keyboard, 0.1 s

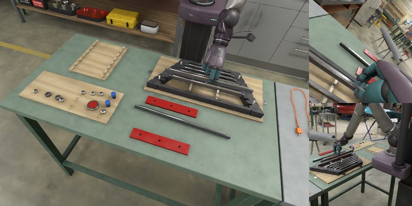R 263 563 601, -5 100 -5, -32 -7 -94, 2, tips 15 39 124, 24 56 125, 8 57 125, -10 41 57, -20 37 57. Base. Camera 1525, 3 77 63, 100 -4 0

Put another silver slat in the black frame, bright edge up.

> a1 f2 x2
